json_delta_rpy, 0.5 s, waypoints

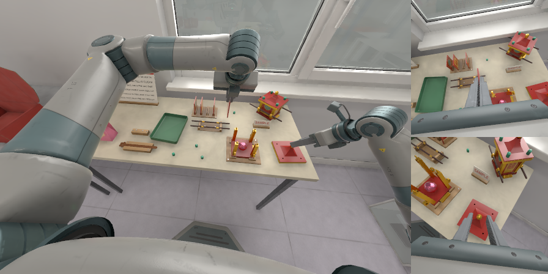R 553 -335 91, 40 23 -89, 49 -87 0, 40. L 623 -14 236, 55 2 -84, 4 -100 0, 3. Base. Camera 131 10 570, 63 10 -77, 15 -99 0

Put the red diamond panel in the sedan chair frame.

{"right": {"position": {"x": 0.0, "y": 0.2, "z": -0.4}}, "left": {"position": {"x": -80.9, "y": -51.4, "z": -40.7}, "rotation": {"roll": 0.0, "pitch": 0.6, "yaw": 0.0}, "grip": 0.00}, "base": {"forward": 0.0, "left": 0.1, "turn_left": 0.0}}
